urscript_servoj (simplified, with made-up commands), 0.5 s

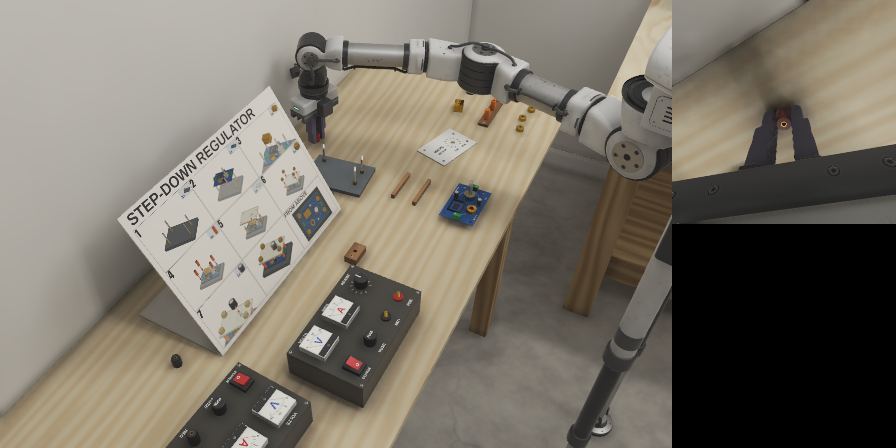R joints 11 92 -88 47 -91 92 -140, 914 152 15, 1 0 -100, -7 -100 0, 16. Torso joints 628. Base. Camera 43 1054 930, 48 -53 -70, -76 -65 -4
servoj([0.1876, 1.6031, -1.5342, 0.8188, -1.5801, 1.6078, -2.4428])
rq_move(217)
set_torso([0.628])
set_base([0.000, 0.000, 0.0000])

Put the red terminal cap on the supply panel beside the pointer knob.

servoj([0.1779, 1.6530, -1.5154, 0.7994, -1.5583, 1.6556, -2.4502])
rq_move(255)
